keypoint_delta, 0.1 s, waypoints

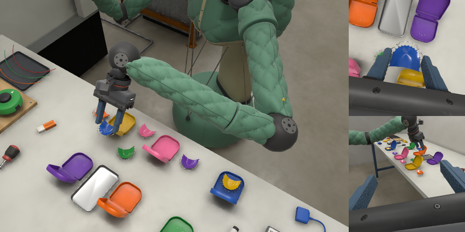R -323 622 1077, 41 7 -91, -86 -29 -41, 110. L -194 735 545, -29 83 -48, -85 0 53, 52. Camera 867, 1 79 62, 100 -1 0

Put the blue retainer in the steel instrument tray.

R500500500499500500499499500 L482500425506503504497502507
